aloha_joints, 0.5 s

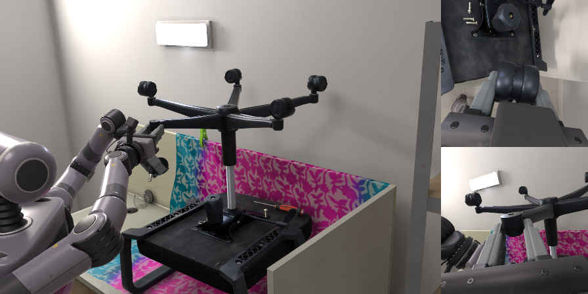R joints 116 -13 -80 78 19 -25 -89, 370 312 670, 35 92 17, 94 -35 -1, 31. L joints 145 89 -94 119 -78 98 -109, 357 397 512, 61 -10 -79, 45 -78 45, 50. Torso joints 425. Camera 562 -1002 1027, 0 95 -30, 100 -1 -5
[2.529, 1.545, -1.645, 2.077, -1.360, 1.712, -1.909, 0.54, 2.019, -0.231, -1.389, 1.356, 0.337, -0.443, -1.559, 0.33, 0.425]

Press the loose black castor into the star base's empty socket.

[2.670, 1.367, -1.416, 2.005, -1.455, 1.927, -2.000, 0.43, 2.019, -0.231, -1.389, 1.354, 0.337, -0.438, -1.559, 0.22, 0.425]
